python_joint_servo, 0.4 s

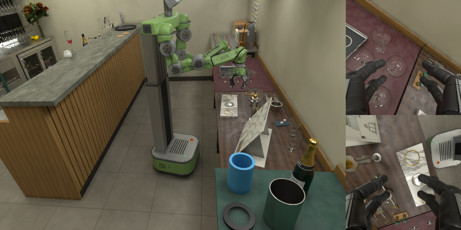R joints -15 16 75 16 50 -135 -102, 581 -56 260, 1 0 -100, -98 21 -1, 57, tips 18 -37 147, 18 37 147, -18 37 147, -18 -36 147. L joints 37 -16 61 70 42 -88 125, 564 481 250, 68 18 -71, 56 -75 35, 70, tips 18 43 147, 18 -43 147, -18 -43 147, -18 43 147. Torso joints 758. Base. Camera 662 -1702 1022, -31 79 -53, 95 32 -7
right.servo_j([-0.268, 0.275, 1.308, 0.274, 0.875, -2.350, -1.787])
right.gripper.move(0.057)
right.move_thumb(0.018, -0.037, 0.147)
right.move_index(0.018, 0.037, 0.147)
right.move_middle(-0.018, 0.037, 0.147)
right.move_ring(-0.018, -0.036, 0.147)
left.servo_j([0.644, -0.276, 1.069, 1.230, 0.727, -1.529, 2.177])
left.gripper.move(0.070)
left.move_thumb(0.018, 0.043, 0.147)
left.move_index(0.018, -0.043, 0.147)
left.move_middle(-0.018, -0.043, 0.147)
left.move_ring(-0.018, 0.043, 0.147)
torso.move(0.758)
base.move(0.000, 0.000, 0.000)

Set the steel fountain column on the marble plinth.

right.servo_j([-0.261, 0.277, 1.304, 0.276, 0.877, -2.348, -1.795])
right.gripper.move(0.058)
right.move_ring(-0.018, -0.037, 0.147)
left.servo_j([0.634, -0.279, 1.071, 1.235, 0.716, -1.528, 2.183])
left.gripper.move(0.071)
left.move_thumb(0.018, 0.044, 0.147)
base.move(0.020, -0.065, 0.086)
